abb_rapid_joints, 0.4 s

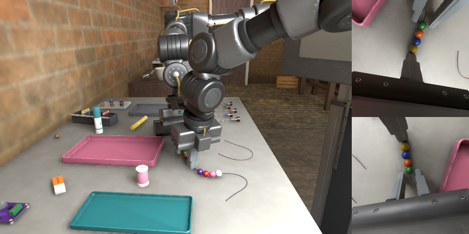R joints 89 24 -105 93 -60 2 76, 544 -110 17, 3 27 -96, 99 -12 0, 22. L joints 95 0 -119 76 -48 15 80, 556 -29 15, -2 -25 -97, -100 3 1, 0. Torso joints 706. Base. Camera 808 463 331, -37 -87 -33, -92 40 -2
T_ROB_R: MoveAbsJ [88.6,23.9,-104.7,93.5,-59.6,1.6,76.3], vmax, fine, tool0;
T_ROB_R: g_MoveTo 21.9;
T_ROB_L: MoveAbsJ [95.0,-0.5,-119.4,76.2,-47.8,15.5,79.8], vmax, fine, tool0;
T_ROB_L: g_MoveTo 0.0;
Set_torso [706.0];
Set_base [0.0,0.0,0.0];

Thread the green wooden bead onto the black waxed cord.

T_ROB_R: MoveAbsJ [89.4,22.6,-105.9,93.1,-62.1,1.0,77.0], vmax, fine, tool0;
T_ROB_L: MoveAbsJ [95.0,-0.4,-119.4,76.2,-47.8,15.5,79.8], vmax, fine, tool0;
T_ROB_L: g_MoveTo 0.4;
